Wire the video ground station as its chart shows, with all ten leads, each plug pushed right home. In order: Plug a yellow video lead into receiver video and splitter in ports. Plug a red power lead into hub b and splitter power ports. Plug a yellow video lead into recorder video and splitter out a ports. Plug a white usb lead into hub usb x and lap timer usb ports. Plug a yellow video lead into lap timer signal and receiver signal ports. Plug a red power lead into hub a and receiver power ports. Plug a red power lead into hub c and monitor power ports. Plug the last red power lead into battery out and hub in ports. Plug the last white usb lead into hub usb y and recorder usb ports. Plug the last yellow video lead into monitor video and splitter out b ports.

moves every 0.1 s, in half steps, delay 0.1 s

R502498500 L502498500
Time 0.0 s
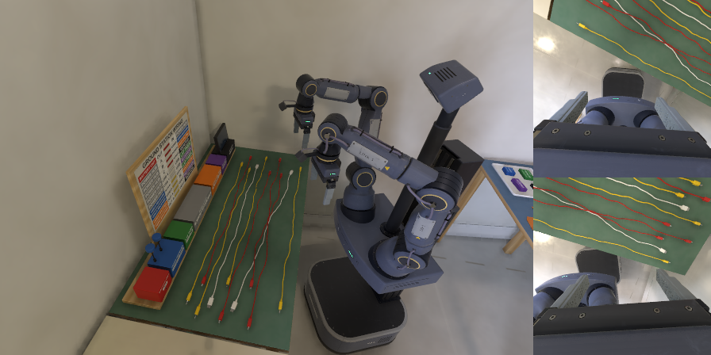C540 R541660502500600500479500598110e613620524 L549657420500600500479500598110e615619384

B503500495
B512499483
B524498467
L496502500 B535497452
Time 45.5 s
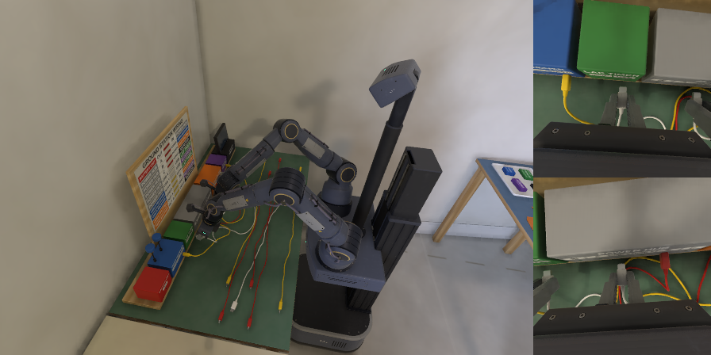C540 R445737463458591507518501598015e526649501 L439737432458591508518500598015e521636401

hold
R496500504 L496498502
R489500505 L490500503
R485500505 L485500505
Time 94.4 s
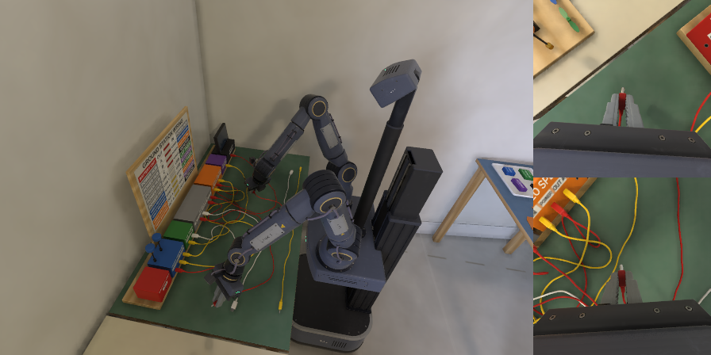C540 R489733497475591535581499559011e552627512 L466733361465591476444500583011e543625385

R435494421498466502500 L452494517500534502500
R436494419500464502500 L454492518500536502500
R436494417500464502500e458530476 L454492518500536500500
R438494420500464502500 L454494518500536500500
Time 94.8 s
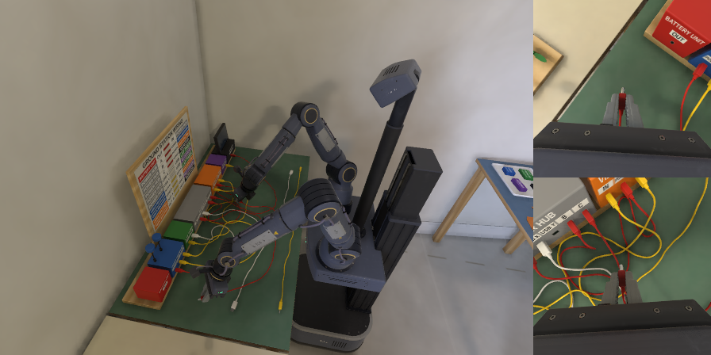C540 R474732478467591527563499578011e543632505 L455732365460591486468500595011e539628380

R439494422500466500500 L454494520500534500500
R438492418498464500500 L454492518500534502500
R436494417498464502500 L454492518502536502500
R437496422500466502500 L454494520502536500500
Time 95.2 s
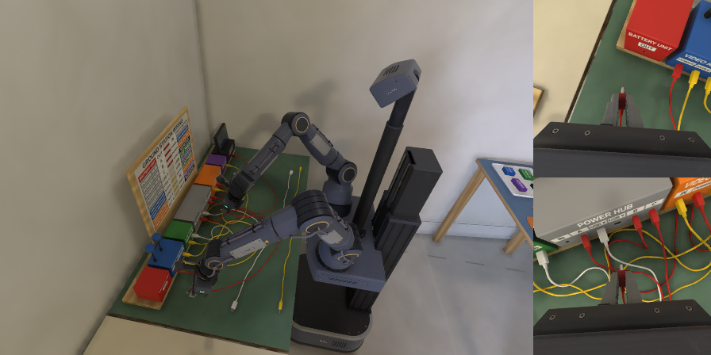C540 R460731460462591517540500592011e534640499 L444731368458591497493500600011e535632374

R437498424500466502500 L454498520500534500500
R441512446500474502500 L452514517498526502500
R450528473498484502500 L454528514500516502500
R463532490 L465530511
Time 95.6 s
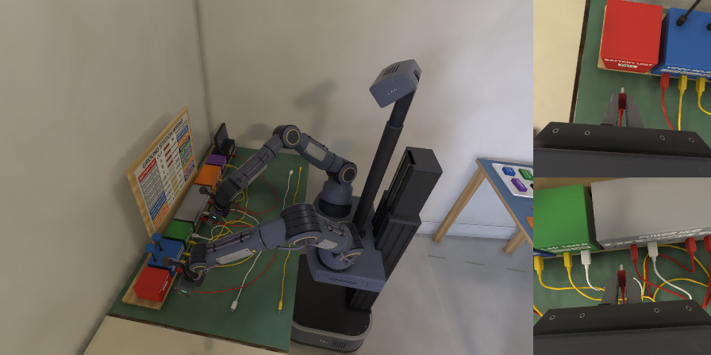C540 R447733446459591509519499598011e526650492 L434733372458591507516500599011e528639370

R478524500 L479522506500502500500
R491512505 L492510503
hold
hold
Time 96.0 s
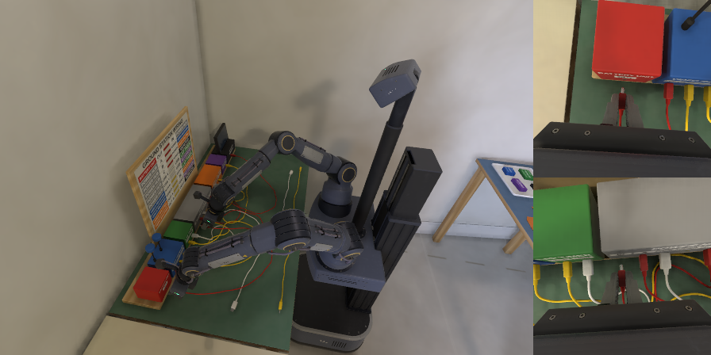C540 R442737446458591507517500598011e522656490 L429738373459591508518500598011e522645369

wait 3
L502498504
R504498502 L504496504
hold
R502498502 L502496502
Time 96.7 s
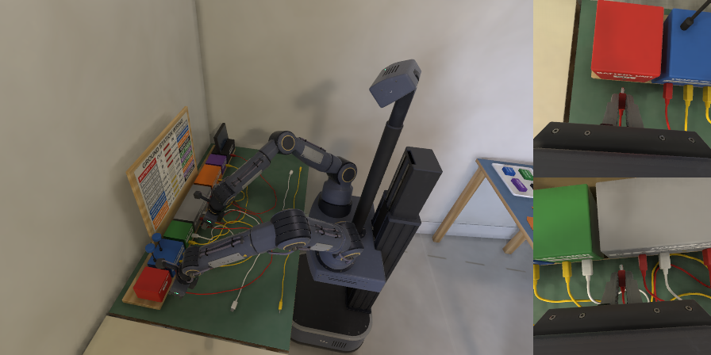C540 R442737446458591507518500598011e522656490 L429738373459591508518500598011e522645369

hold
hold
R496500504 L496500502
R489500505 L490500503
R485500505 L485500505
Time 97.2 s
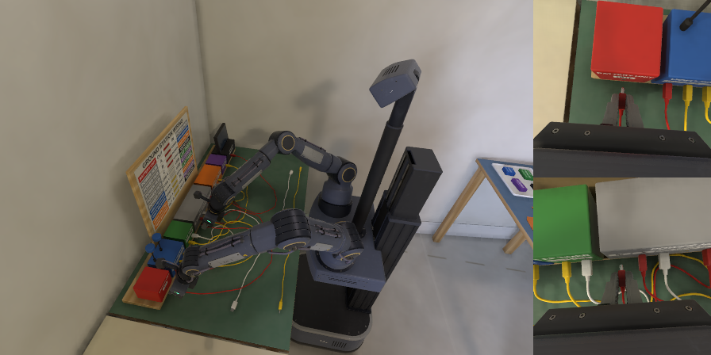C540 R442737446458591507518500598011e522656490 L429738373458591508518500598011e522645370

R485498505 L485498505
R487498505 L487496505
R487498505 L485496505
R483498506 L483498504
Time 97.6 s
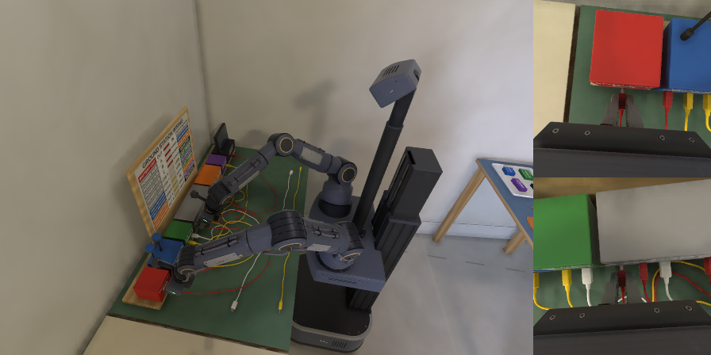C540 R439738446459591507517501598010e521659490 L426738374459591508518500598011e519647370

R481498506 L482498504
R479500506 L481498506
R477500506 L479498506
hold
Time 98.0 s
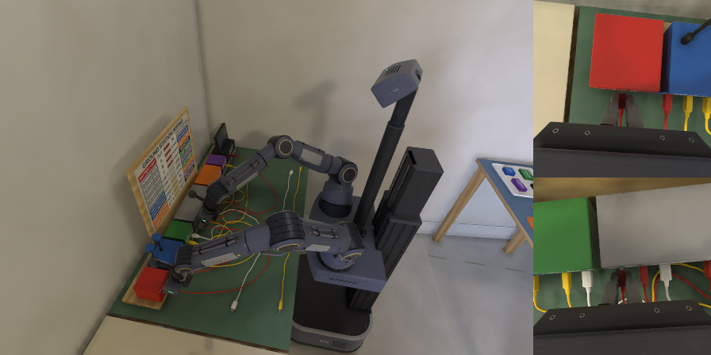C540 R437738447460591507518500598010e519661489 L425738374460591508518499598011e517649371

L487498505
hold
hold
R493500505 L494498503
R500500504e499498508 L498498502
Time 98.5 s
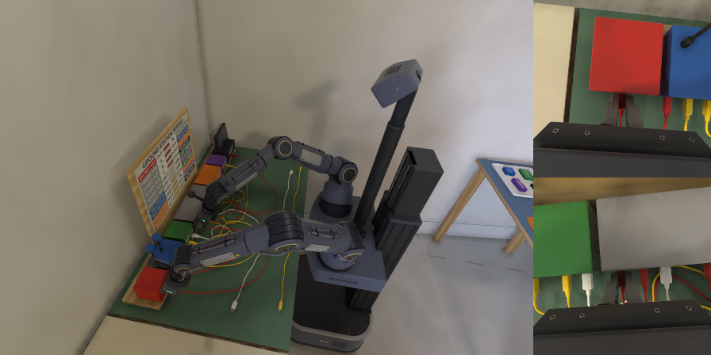C540 R437738447460591507518500598010e519662489 L424738374460591508518500598011e517649371

R502500502 L502498502
R504498502500500502511 L502498502500500502511
hold
L502498502
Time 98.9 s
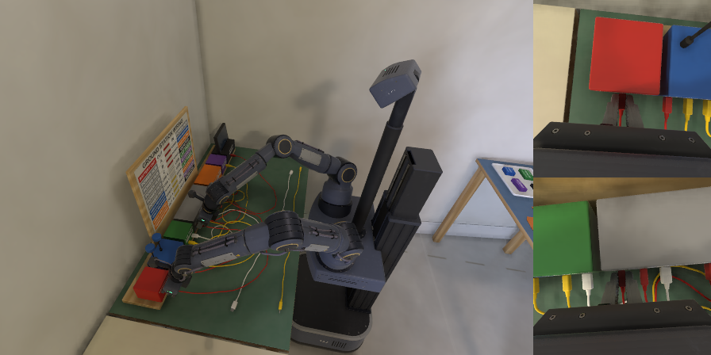C540 R437738447458591507517501598010e519661490 L424738374459591508518500598011e518648371

hold
hold
hold
R504494500 L504494500
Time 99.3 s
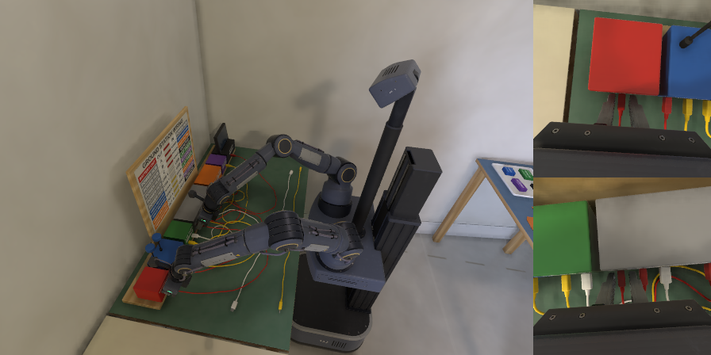C540 R437738447458591507517500598021e520661490 L423738375459591508518500598022e518648371

R510476501 L508480501
R521456508500504500500 L514464499500498500500
R543458530500514500500 L526458499500490500500
R563470554500524500500 L537460496500482500500
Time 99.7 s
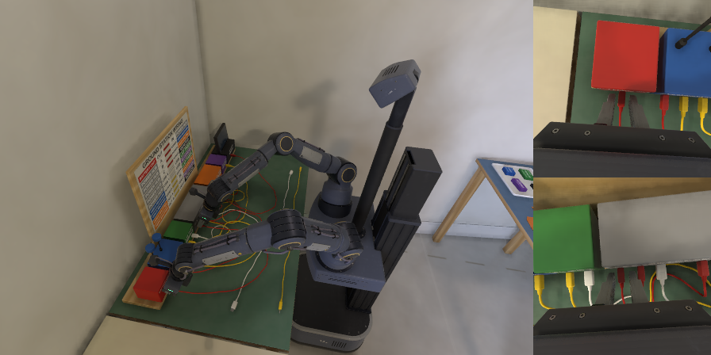C540 R439733447458591508519500598021e522657491 L425734374459591508517500599022e520646371

R573486571500530500500 L541476496500476500500
R575496578500532498503 L541494492500472500503
R576502582500534498500 L541504492500470500500
R575504580500534500500e537460534 L541504494500470500500
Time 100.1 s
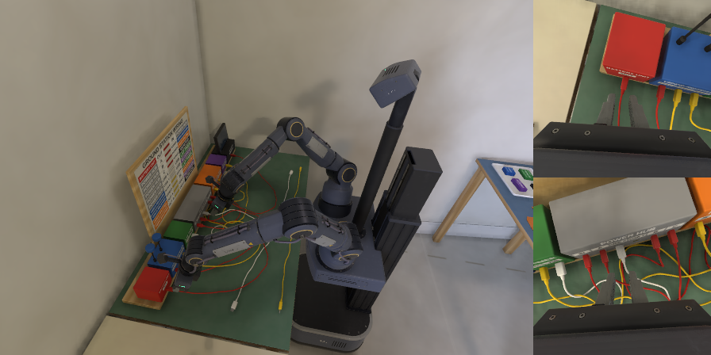C540 R454729462461591516539500592021e531643499 L433729373458591500500499600022e527638374

R575504580500534500500 L543502496498470500500
R576504582500534498500 L543500494498470500500
R577502578500534498500 L541502494500472500500
R577504578500534498500 L541502494500470500500
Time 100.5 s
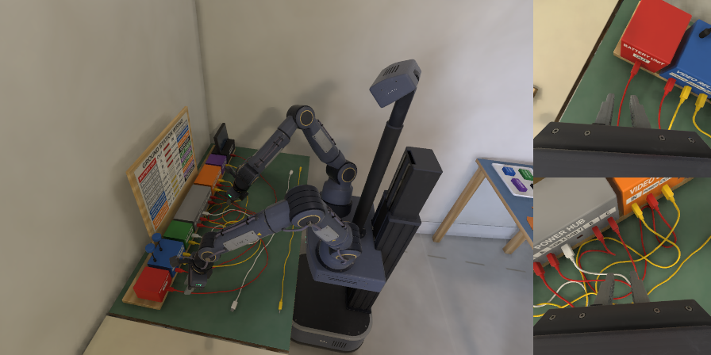C540 R470730479466591525561501580024e540634506 L442730371459591490477500597025e531632380

R577504578500534500500 L543502494500470500500
R577504580500534500500 L543502494500470500500
R575502578500534498500 L543502494500470500500
R577502580500534498500 L543502494500470500500
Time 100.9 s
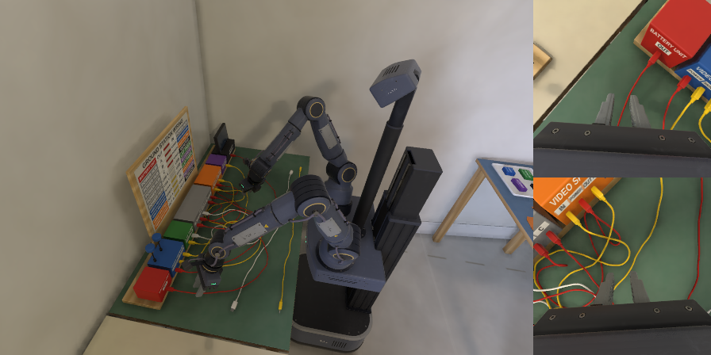C540 R486731496473591533579501561024e551628512 L451731370462591482456500590025e534629385

R577502578502534498500 L543502494500472498500
R577502576502534500500 L543504494500472498500
R579504578500534500500 L545504494498470500500
R579504578500534500500 L545502494498470500500
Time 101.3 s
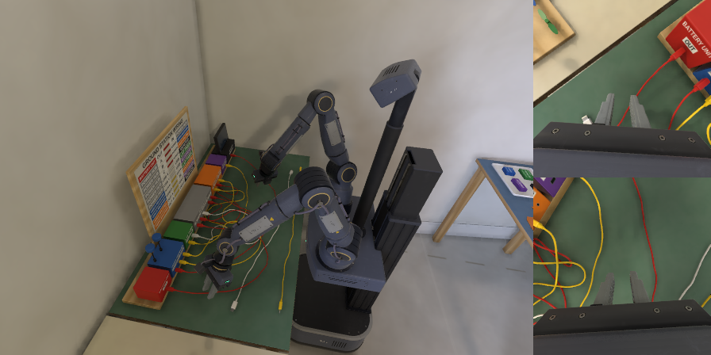C540 R503732513483590539592500539024e561623518 L460732368467591474437500578025e537626390

R577504578500534498500 L545502494500470500500
R575502574500532498500 L543504494500470500500e509494511
R577502574500532500500 L543504494500470500500e507494511
R575502574500532500500 L543502494500472500500
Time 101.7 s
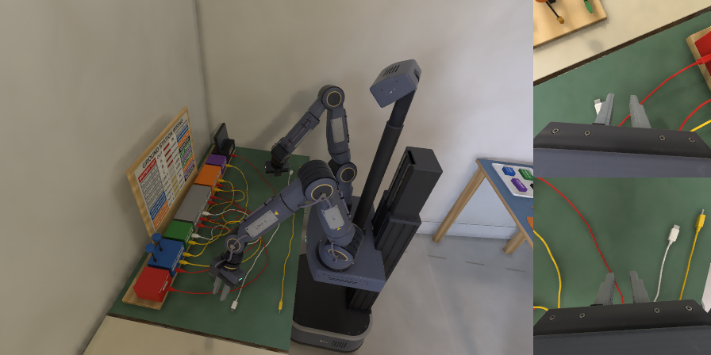C540 R520733530494591542599500514024e572621525 L469733367474590466421500561025e540624395

R577504576502534500500 L541504496500472500500
R573504571502534498500 L539506496500472498500
R561510558500530498500 L530512497500476498500
R546516545500526500500 L520518498500482500500
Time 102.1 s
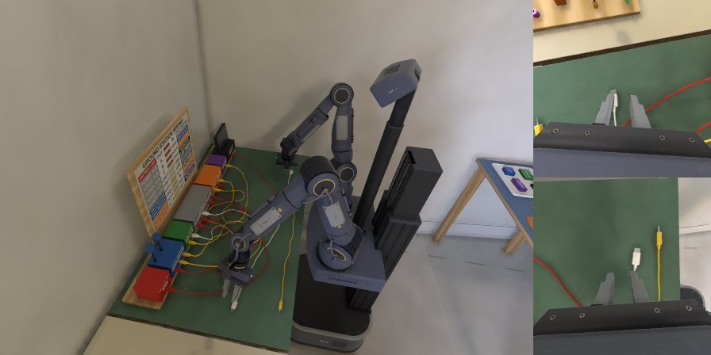C540 R536734547505591542599500489024e583620530 L478734366482591462409500542025e541623398

R528520525502520500500 L512518497500488500500
R515520512500514500500 L508516497500490500500
R508510503500508500500 L504510498
hold
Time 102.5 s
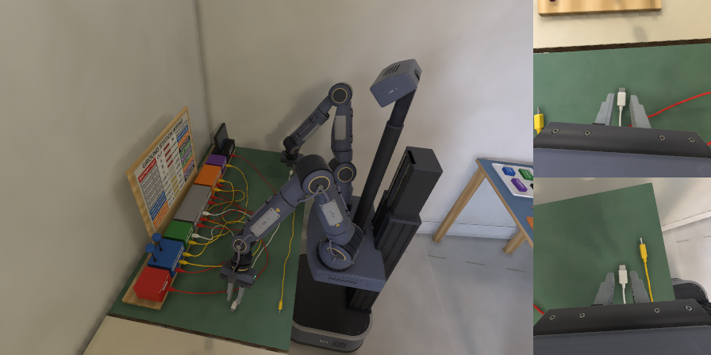C540 R543738553511591540596500473024e581621531 L481738365487591460405500532025e538625401

hold
R500500500
R500500500
hold
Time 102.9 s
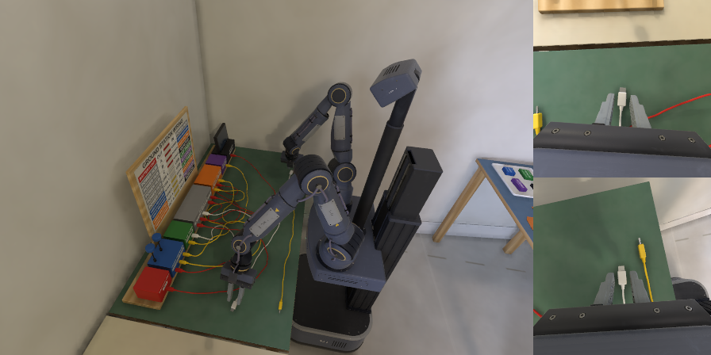C540 R543739553512591541596500472024e581621531 L481738365487591460405500532025e537625401

L500500498
R500500498
hold
hold
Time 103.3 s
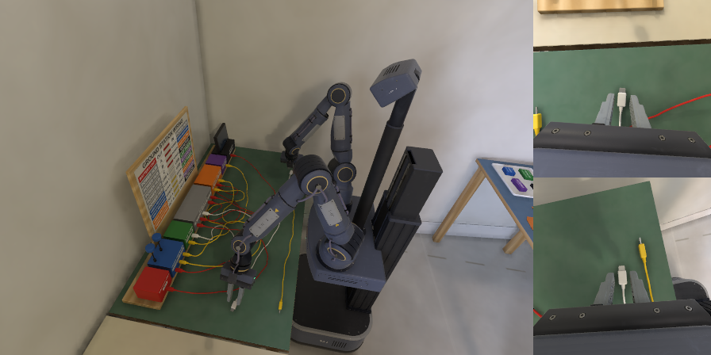C540 R543739553512591541596500472024e580621531 L481739365487591460405500532025e537625401

hold
R500516498500498500500 L502518500
R500532498 L502534500
R502534498e459512504 L502534500
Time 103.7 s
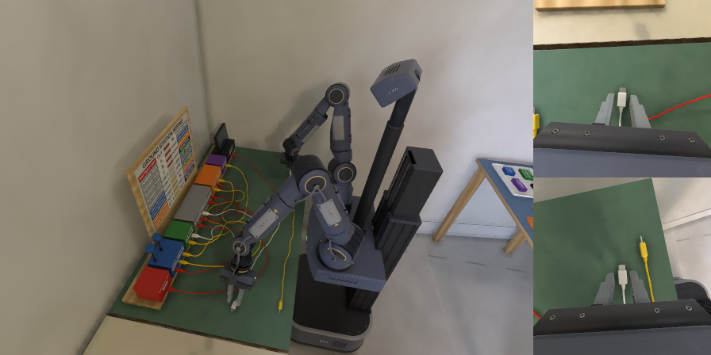C540 R543741553511591541596500473024e578621530 L481741365487591460405500532025e536626402

R502526498e469510505 L502526500
R502514500 L502514500
hold
R502500500500500500475 L502500500500500500475
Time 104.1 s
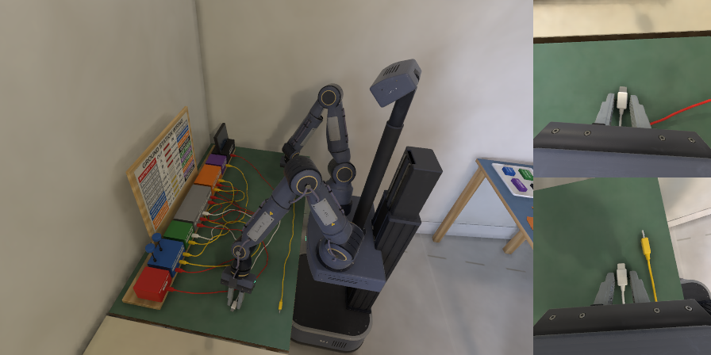C540 R543746553511591541596500473024e572623531 L481746365487591460405500532025e531628404

hold
hold
hold
hold
